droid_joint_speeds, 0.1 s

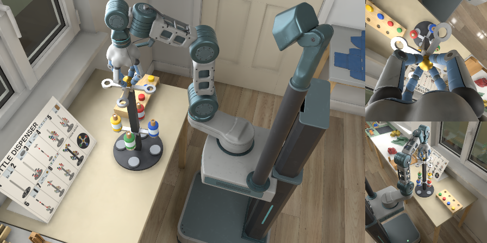R joints 13 -34 -4 77 0 108 -62, 481 67 457, 0 0 -100, 13 99 0, 27, tips 0 -23 156, 23 0 157, 0 23 156, -23 0 156. Torso joints 583. Base. Camera 65 819 1281, 16 -60 -78, -96 -29 2

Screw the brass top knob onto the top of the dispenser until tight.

[0.01, -0.02, -0.02, 0.07, 0.01, -0.05, 0.00, 0.92, 0.000, 0.000, 0.000, 0.000, 0.000, 0.000, 0.000, 0.000, 0.000, 0.000, 0.000, 0.000, 0.000, 0.000, 0.000, 0.00]
